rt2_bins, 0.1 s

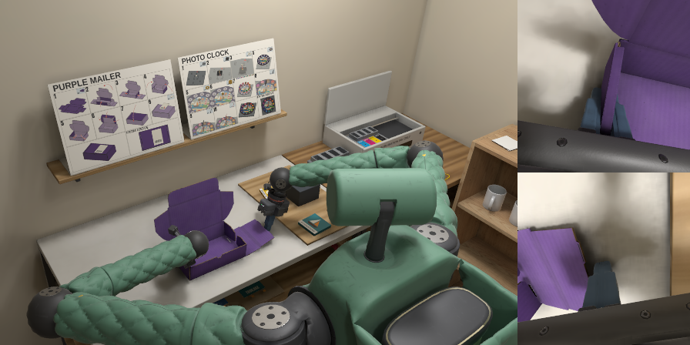R 756 -263 16, -1 26 -97, 0 -97 -26, 0. L 777 105 21, 61 0 -79, -1 -100 0, 9. Base. Camera -456 705 1285, 67 -50 -55, -58 -81 4

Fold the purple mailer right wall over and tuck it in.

0 128 133 130 155 128 128 255 128 128 128 128 128 128 254 128 128 128
